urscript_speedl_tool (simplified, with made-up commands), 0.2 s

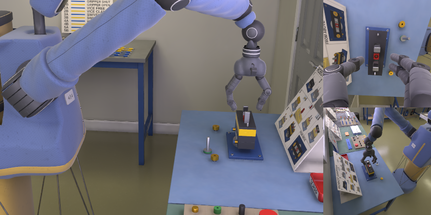R 311 511 1447, -1 100 0, -100 -1 8, 68, tips 0 -46 176, 15 45 178, -15 44 178. Base. Camera 680, 0 34 94, 100 -1 0

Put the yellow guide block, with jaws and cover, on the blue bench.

speedl(in_tool([0.000, -0.005, 0.062, 0.00, 0.00, 0.00]), a=5)
rq_move(140)
set_thumb([0.000, 0.000, 0.000])
set_index([0.000, 0.000, 0.000])
set_middle([0.000, 0.000, 0.000])
set_base([0.000, 0.000, 0.00])
